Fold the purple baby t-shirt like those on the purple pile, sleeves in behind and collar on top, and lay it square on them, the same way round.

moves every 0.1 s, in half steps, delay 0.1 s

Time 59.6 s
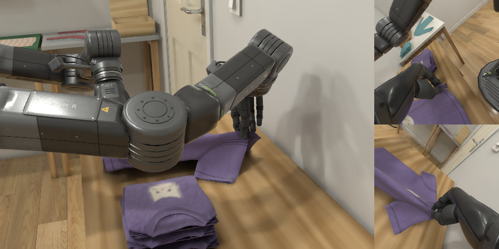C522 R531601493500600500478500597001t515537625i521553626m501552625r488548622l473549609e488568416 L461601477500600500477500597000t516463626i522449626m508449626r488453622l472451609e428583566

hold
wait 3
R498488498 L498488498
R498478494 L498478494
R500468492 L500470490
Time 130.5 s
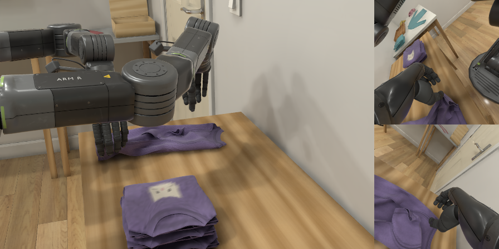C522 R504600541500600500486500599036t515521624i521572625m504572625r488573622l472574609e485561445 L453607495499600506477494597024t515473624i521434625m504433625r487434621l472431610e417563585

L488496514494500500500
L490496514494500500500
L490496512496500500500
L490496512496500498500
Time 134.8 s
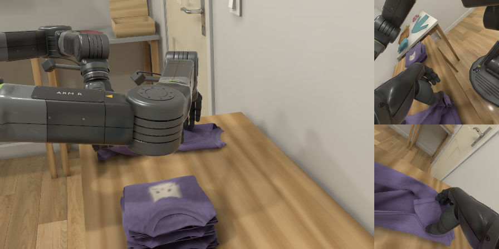C522 R497615530500600500504500600075t515502625i521592626m504591625r488592622l472593607e487567428 L450607499500600500477500597024t515473624i521434625m504433625r487434621l472431610e409565590

R498498498
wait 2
R498500500
R498502500
R498506498
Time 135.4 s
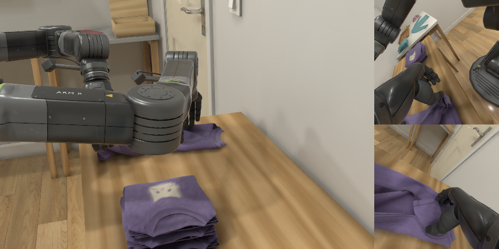C522 R497615530500600500504500600075t515501625i521592626m504591625r488592622l472593607e487567429 L450606499500600500477500597024t515473624i521434625m504433625r487434621l472431610e409565590

R498506498t500499500r500499500l500499501
R498506498t500505500i500497500m500498500r500494500l500495502
R500506500t500510501i500494501m500497500
R500506500t501514500i500493500m500496499
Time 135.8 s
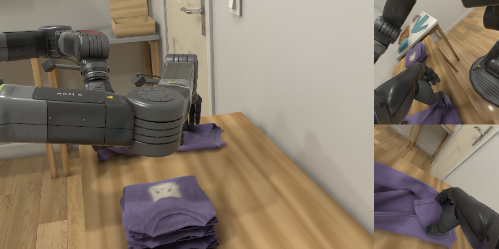C522 R497617530500600500504500600072t515503625i521590626m504591625r488589622l472590609e487568429 L450607499500600500477500597024t515473624i521434625m504433625r487434621l472431610e409565590

R498504498t500509500m500496500r500497500l500497500
R498502498t500503499r500497500l500497500
Rt500501499i500497499m500495500r500493500l500494500
Rt500500499i500497500m500495500r500493500l500494500
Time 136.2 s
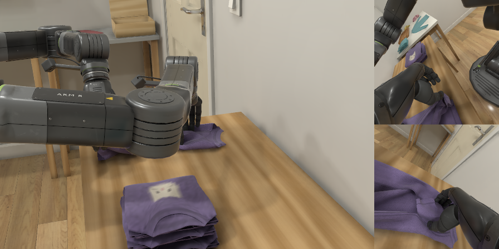C522 R497618530500600500504500600058t515512625i521585626m504586625r488584622l472586609e487569429 L450606499500600500477500597024t515473624i521434625m504433625r487434621l472431610e409565590

Ri500497500r500494500l500495500
Ri500497500m500496500r500496500l500496500
Rr500497500
Rr500497500l500497500
Ri500498500m500498500
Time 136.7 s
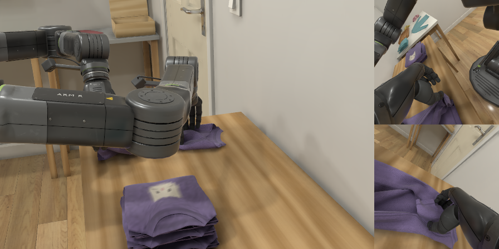C522 R497618530500600500504500600053t515512624i521581625m504580625r488576622l472578609e487569429 L450607499500600500477500597024t515473624i521434625m504433625r487434621l472431610e409565590

Rr500498500
Rl500499500
Rt500501500
Rt500500501i500500501m500501500r500501500l500501500
Rt500495501i500506501m500506501r500508500l500508500
Rt500490500i500511500m500512500r500516500l500516499
Rt500489500i500512500m500513500r500516500l500516498
Rt500490499i500511499r500512499
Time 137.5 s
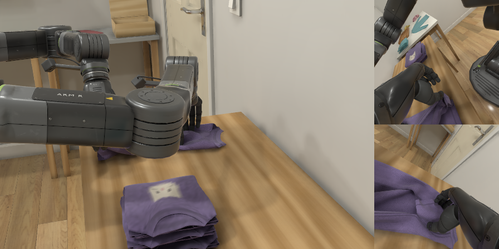C522 R497618530500600500504500600061t515509625i521585626m504584626r488582622l472585610e487569429 L450606499500600500477500597024t515473624i521434625m504433625r487434621l472431610e409565590

Rt500493499i500507499
Rt500495499i500505499l501501499
Ri500501500r500501500
Ri500498500
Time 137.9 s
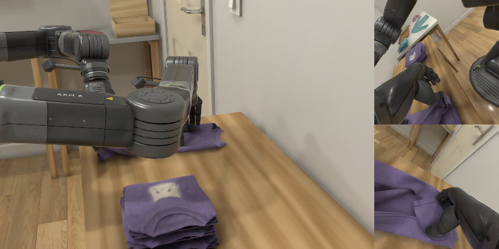C522 R497618530500600500504500600080t515499624i521596625m504593625r488593621l472594607e487569429 L450607499500600500477500597024t515473624i521434625m504433625r487434621l472431610e409565590

Rt500499500
hold
R498500498t500500501
Rt500501501
hold
Rt500502500
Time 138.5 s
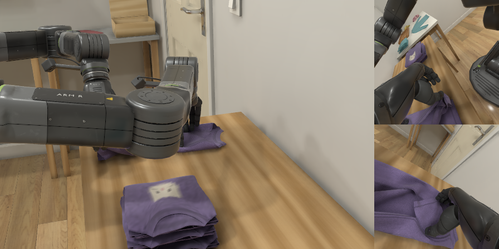C522 R497618530500600500504500600080t515498625i521594625m504593625r488594621l473591608e487569429 L450606499500600500477500597024t515473624i521434625m504433625r487434621l472431610e409565590

Rt500502500i500497500m500499500r500496500l499500500
Rt500507501i500494501m500498500r500493500l499498501
Rt500511501i500492501m500496500l499498501
Rt500508501i500495501r500495500l499499500
Rt500503500i500498500m500498500l500499500
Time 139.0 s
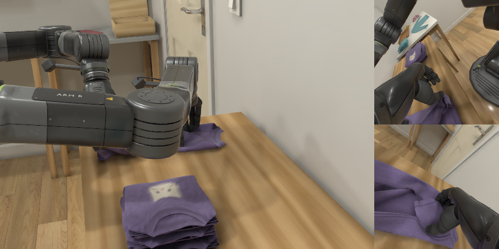C522 R497618530500600500504500600072t515503625i521589626m504591625r488588621l473589609e487569429 L450606499500600500477500597024t515473624i521434625m504433625r487434621l472431610e409565590

Rm500499500r500497500l500498500
Rt500498499
hold
R500498502500498500500r500499500l500499500 L500498496
R502498502500496500500i500499500m500498500r500498500l500498500 L504498496502500500500
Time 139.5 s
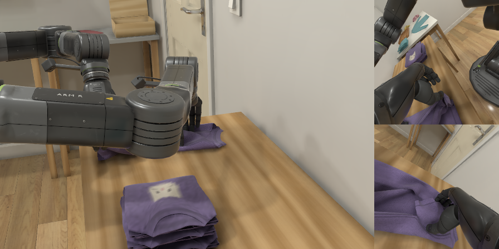C522 R497618530500600500504500600069t515505625i521587626m504589625r488584621l472586609e487569429 L450607499500600500477500597024t515473624i521434625m504433625r487434621l472431610e409565590

R502498504500494500500 L506498494
R502500504502494500500r500498500 L506500494502500500500
R504500504502492500500t500501500l500499500 L504500492502500500500
R504498504500492500500 L504498492504500500500
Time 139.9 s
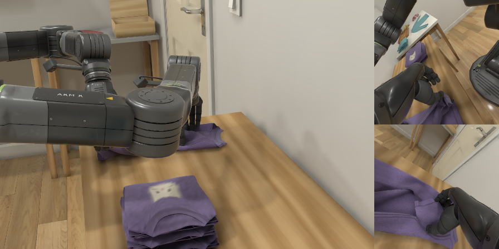C522 R497618531500600500500500600068t515503624i521586626m504587625r488582621l473584610e487569430 L451607499500600501478499597024t515473624i521434625m504433625r487434621l472431610e411565589

R504498506500492500500 L506498492504500500500
R504498506500492500500m500499500r500499500 L508500490504500500500
R504500506500492500500i500499500 L508500490
R504498508500492500500 L506500490504500502500
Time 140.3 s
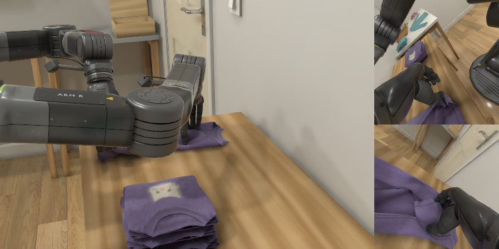C522 R499618532500600500495500600068t515504624i521586626m504587625r488582621l473583610e486570433 L452607497500600503477497597024t515473624i521434625m504433625r487434621l472431610e413564587

R504498508500492500500l500499500 L506500492
R504498508500490500500 L506500492504500500500e512490490
R506500506500490498500 L506500492
R504498508502490498500t500501500 L506498490502500500500
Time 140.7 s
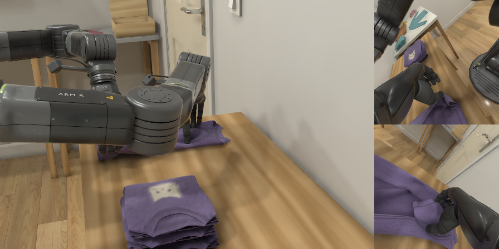C522 R500618534500600499489501599067t515504624i521585626m504586625r488581621l473583610e486570436 L454607496499600506478494597024t515473624i521434625m504433625r487434621l472431610e416564585

R504498508502492500500r500499500 L506500490
R504498506500492500500 L506500492502500500500
R504498506500492500500 L506500492502500500500
R502498506500492500500 L504500492502500500500
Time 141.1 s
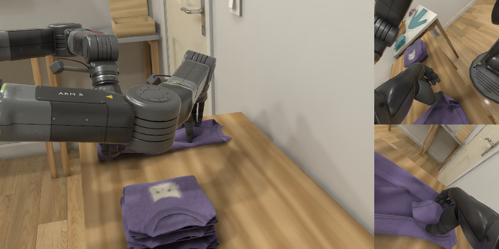C522 R501618536500600500482500598067t516504624i521585626m504586625r488581621l473582610e485571439 L456608494498600507478493597024t515473624i521434625m504433625r487434621l472431610e418563584

R502500506 L502500494502500500500
R502500504500496500500 L502500496
R502498502 L502498496
Lt501500500
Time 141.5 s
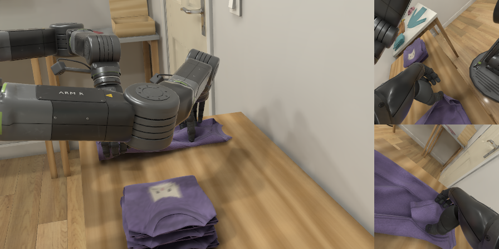C522 R501618537500600500479500598067t517504624i521585626m504586625r488580621l473582610e484571441 L457608493498600508478492597024t514473624i521434625m504433625r487434621l472431610e420563582

L498498498
hold
hold
Lt502499500
hold
L498498500
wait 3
L496498502
L496498508498500500500
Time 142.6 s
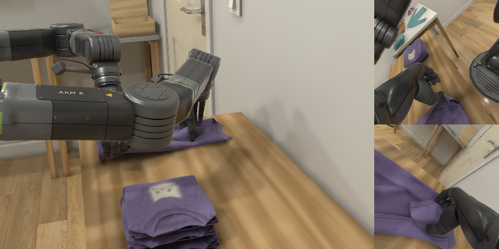C522 R502618537500600500478500598067t517504624i521585626m504586625r488580621l473582610e484571442 L457608493498600508478492597024t515473625i521434625m504433625r487434621l472431610e420563582

L494498510496500500500
Rm500499500 L494498512494498498500
L494496512494500498500t501499499
L494496514
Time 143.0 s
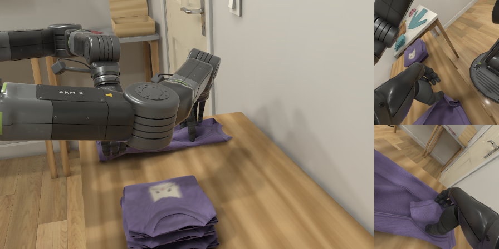C522 R502618537500600500478500598067t517504624i521585626m504586625r488580621l473582610e484571441 L456608495499600506477494597024t515473625i521434625m504433625r487434621l472431610e417564584

Rt498502500i500499500 L496492514496500500500
L496492514496500500500
L496490514496500500500
Rt499502500l500499500 L494492514496500500500t501500501
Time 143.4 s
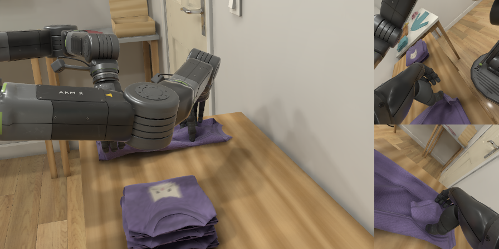C522 R502618537500600500478500598066t516504624i521585626m504586625r488580621l473582610e484571441 L455607498500600502478498597024t515472624i521434625m504433625r487434621l472431610e413565587

Rr500499500 L494494516
L494496516498500498500
L494500516
Rm500499500 L494502516
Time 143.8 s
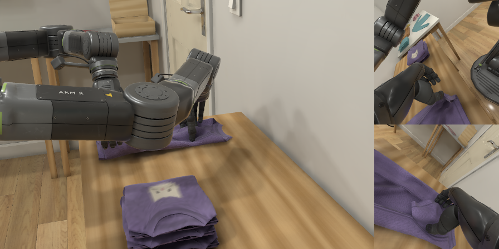C522 R502618537500600500478500598065t516505624i521585626m504586625r488580621l473581610e484571442 L454606501500600500478500597024t515472624i521434625m504433625r487434621l472431610e410565590

L496504516
Ri500499500 L495504518
L496504516
Rt499502500 L496504516
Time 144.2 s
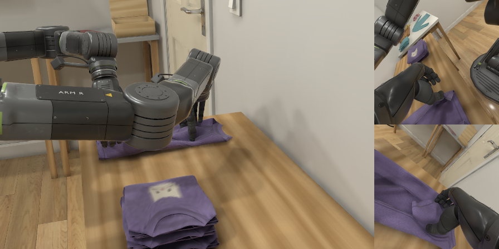C522 R502618537500600500478500598065t516505624i521584626m504585625r488580621l473581610e484571442 L454607505501600500478500597024t516472625i521434625m504433625r487434621l472431610e406566592

L496506514t500501500
L496506512
Rr500499500l500499500 L496506510
Ri500499500m500499500 L496506510
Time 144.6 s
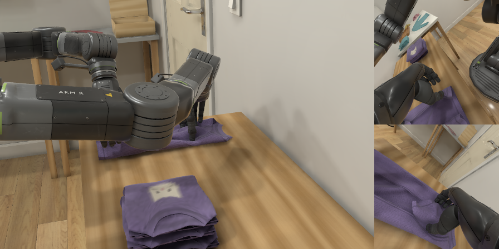C522 R502618537500600500478500598064t516505624i521584626m504585625r488580621l473581610e484571442 L453608508501600500478500597024t515473625i521434625m504433625r487434621l472431610e403567593

L496506510
L496506508
L498506508
Rt499502500 L498506506
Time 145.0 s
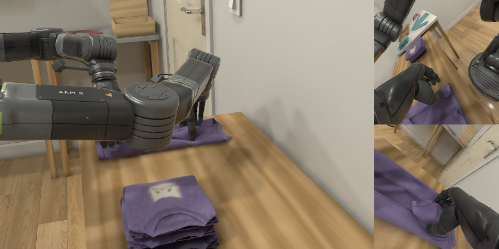C522 R502618537500600500478500598063t516505624i521584626m504584625r488579622l472581610e484571442 L452610510501600500478500597025t515473625i521434625m504433625r487434621l472431610e401567594

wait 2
Ri500499500m500499500r500499500
hold
Rl500499500
Rt500502500 Li500508500m500509500r500509501
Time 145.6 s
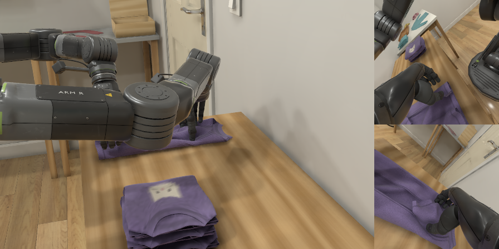C522 R502618537500600500478500598062t515506624i521583626m504584625r488578622l472581610e484571442 L452611511501600500478500597025t515473625i521434625m504433625r487434621l472431610e400568595

hold
Li500508500m500510500r500509500
Ri500499500m500499500 Li500505500
hold
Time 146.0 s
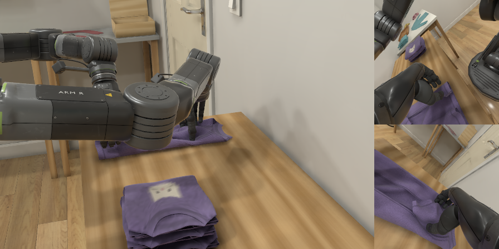C522 R502618537500600500478500598062t515506624i521583626m504584625r488578622l472580610e484571442 L452611511501600500478500597016t515473625i521442626m504443626r487443622l472431610e400568595

Rr500499500 Li500502500
Rt500502500l500499500
Ri500499500
hold
Rm500499500
hold
Rt500502500i500499500r500499500
Rm500499500l500499500
hold
Rt499499500i500503500m500503500r499505501l500504500 L498502500508500502500e514486494
Rt499493500i500510500m500510500r499514501l500513499 L498506500518500505500
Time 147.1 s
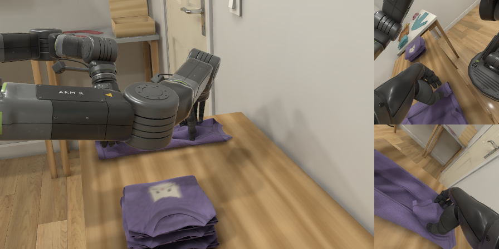C522 R502618537500600500478500598059t516508624i521581626m504582625r488576622l472578610e484571442 L452611511501600500478500597014t515473625i521444626m504445626r487443622l472431610e400568595

Rt499490500i500514500m500514500r500518500l500516497 L500510500528500507500
Rt500490500i500512500m500512500r500516499l501511497 L500512498530498507500
Rt500492500m500509500l500507497 L500514496528500507500
Rt500495500m500506500l500505498 L500514496522500505500
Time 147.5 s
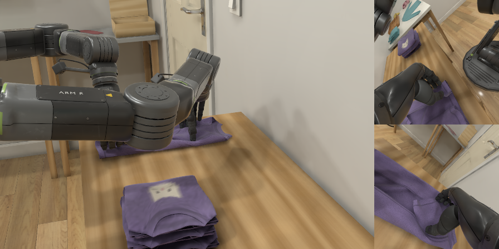C522 R502618537500600499478500598080t515499624i521594626m504594625r487594622l472593607e484571442 L452613512496599516478484596013t515473624i521444626m504445626r487443622l472431610e407564592

Rt500496500 L498514496516500502500
Rl500501500 L498512496510500500500
Rt500504501i500499500m500499500r500496500l500497502 L498512496508500500500
Rt500513502i500496501m500496500 L500510496506500502500
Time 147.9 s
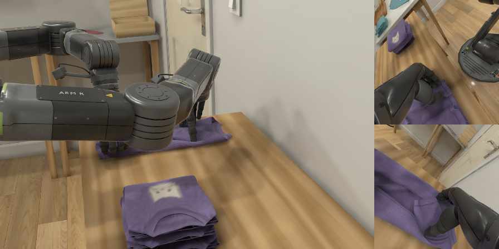C522 R502618537500600500478500598089t515494624i521597626m504600625r487597622l472598605e484571442 L452616512494596527478472593013t515473624i521444626m504445626r487444622l472431610e413562588

Rt500522501i500491501m500494500 L500506496
Rt501523500i500490501m500494500
Rt500516499r500499500l500499500
Rt500505499i500496499m500496500r500495500l500496502
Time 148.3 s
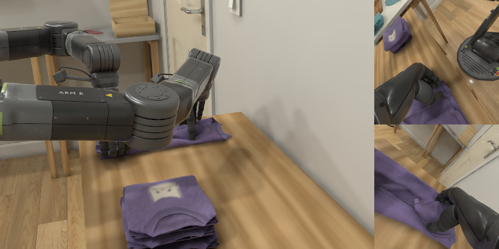C522 R502618537500600500478500598065t515512626i521589627m504594625r487594622l472595607e484571441 L452618512493595530478469593013t515473625i521446625m504445625r487444622l472431610e414562587

Rt500501499i500495499m500493500r500490500l500491502
Rt500499499m500492500r500489500l500490502
Ri500496499m500493500r500491500l500491501
Rm500495500r500493500l500494500
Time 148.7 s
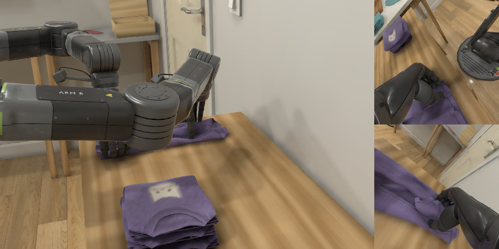C522 R502618537500600500478500598053t516517625i521583626m504587625r487585622l472586609e484571442 L452618512493595530478469593013t515473625i521446625m504445625r487444622l472431610e414562587

Ri500498500m500496500r500495500l500495500
Ri500498500r500496500
Rm500498500r500497500l500497500
Rm500498500r500497500
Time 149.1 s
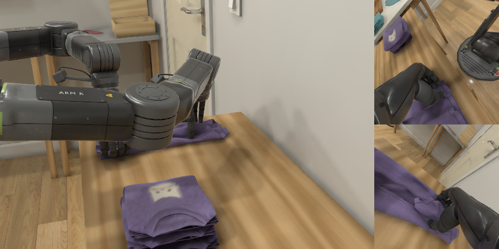C522 R502618537500600500478500598049t516516624i521580625m504582625r487577622l472579609e484571442 L452618512493595530478469593013t515473625i521446625m504445625r487444622l472431610e414562587

Ri500499500l500498500
Rr500498500
Rm500499500
Ri500499500m500499500l500499500
Rr500499500 Lt499508500
Rm500499500 Lt496524500
Rr500499500 Lt495526500
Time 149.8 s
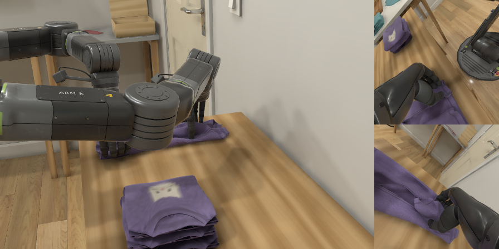C522 R502618537500600500478500598048t516517624i521578625m504580625r487574622l472576609e484571442 L452618512493595530478469593016t515476625i521446625m504445625r487444622l472431610e414562587

Rt499500500 Lt496521500
Rm500499500 Lt498514499
Rl500499500 L498498500
Ri500499500r500499500
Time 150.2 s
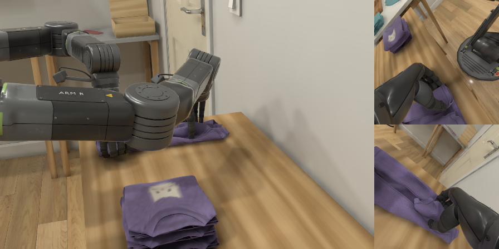C522 R502618537500600500478500598047t515517624i521578625m504579625r487574622l472576609e484571441 L452618512493595530478469593042t510502625i521445626m504445625r487444622l472431610e414563587

hold
Rt500501500
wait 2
Rt497483500i500515500m500515500r500515500l503503501
Rt496480500i500514500r500517501l503509499
Rt496481500i500513500m500515500r500517500l502509499
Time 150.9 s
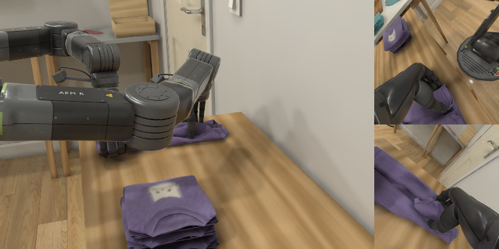C522 R502618537500600500478500598051t515515624i521580626m504581626r487576622l472576610e484571441 L452618512493595530478469593044t510504624i521444626m504445625r487444622l472431610e414563587

Ri500508500m500508500r500513499l500510498
Ri500506500
hold
Rl500503500
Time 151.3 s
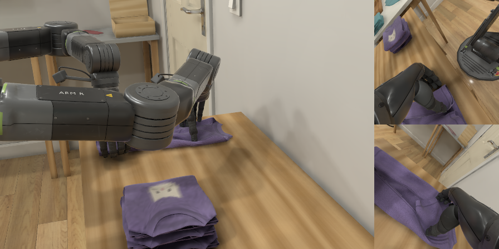C522 R502618537500600500478500598085t512496625i521596626m504597626r487596622l474588608e484571441 L452618512493595530478469593044t509504624i521444626m504445625r487444622l472431610e414563587

hold
Rl500503500
Rl499505499
Rl499506498
Rl499505498
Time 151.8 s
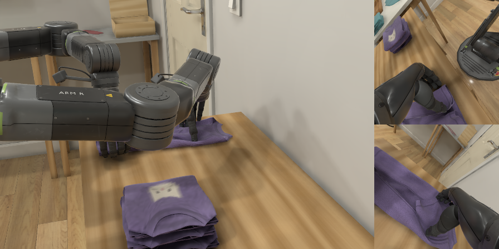C522 R502618537500600500478500598086t512496625i521597626m504597626r487597621l473593608e484571441 L452618512493595530478469593044t509504624i521444626m504445625r487444622l472431610e414563587

hold
L500496498
L500492500498500498500
L498486502494500498500
